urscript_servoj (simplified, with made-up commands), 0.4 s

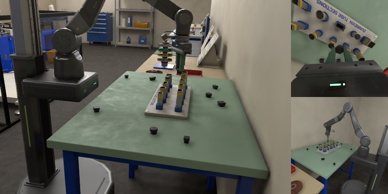R joints -9 43 77 0 60 -23, 608 23 155, 0 0 -100, -53 85 0, 26. Torso joints 497. Base. Camera 664 -1194 431, -16 93 -33, 98 18 3
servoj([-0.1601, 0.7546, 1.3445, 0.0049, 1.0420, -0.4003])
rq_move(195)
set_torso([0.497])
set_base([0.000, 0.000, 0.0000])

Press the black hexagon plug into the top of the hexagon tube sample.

servoj([-0.1048, 0.8045, 1.2946, -0.0009, 1.0406, -0.4014])
rq_move(255)
set_base([0.000, 0.000, -0.0001])
